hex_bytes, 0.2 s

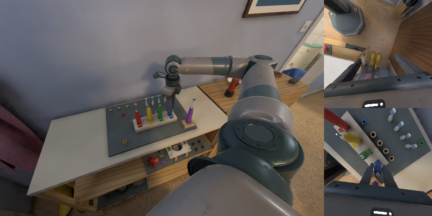R 50 499 514, 0 100 0, 46 0 89, 34. L -634 337 -116, 0 100 0, -72 0 -70, 128. Base. Head -44 44. Camera 593, 0 70 72, 100 0 0

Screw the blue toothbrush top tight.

800800800800800800FFF800800800800800800000800800800800800
